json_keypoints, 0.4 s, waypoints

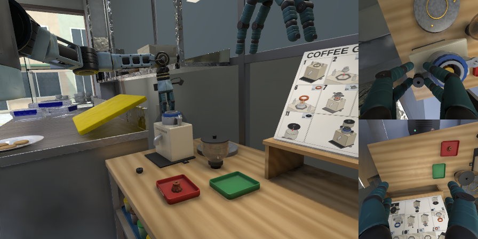R 564 -78 389, 0 0 -100, 0 100 0, 112, tips 19 -66 131, 19 66 131, -19 66 131, -19 -66 131. L 537 496 205, 8 -1 -100, -14 -99 0, 16, tips 19 16 131, 19 -16 131, -19 -18 131, -19 19 131. Base. Camera 256 -387 324, 35 92 -18, 93 -36 -6
{"right": {"points": [564.6, -77.6, 509.1, 564.3, -143.7, 389.2, 564.3, -12.0, 388.9], "thumb": [18.6, -65.8, 131.2], "index": [18.6, 65.7, 131.2], "middle": [-18.6, 65.7, 131.2], "ring": [-18.6, -65.7, 131.2]}, "left": {"points": [526.5, 496.9, 324.9, 534.1, 477.8, 205.3, 539.0, 513.9, 205.4], "thumb": [18.6, 16.5, 131.1], "index": [18.6, -16.2, 130.9], "middle": [-18.6, -17.6, 131.0], "ring": [-18.6, 18.7, 131.1]}, "base": [0.0, 0.0, 0.000]}

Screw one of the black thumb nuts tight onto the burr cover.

{"right": {"points": [564.5, -77.8, 509.1, 564.3, -143.8, 389.2, 564.3, -12.1, 389.1]}, "left": {"points": [527.0, 497.9, 325.9, 536.2, 472.6, 206.3, 538.0, 522.6, 206.3], "thumb": [18.6, 23.5, 131.1], "index": [18.6, -23.2, 130.9], "middle": [-18.6, -17.5, 129.0], "ring": [-18.6, 17.8, 129.1]}, "base": [-0.1, 0.0, 0.000]}
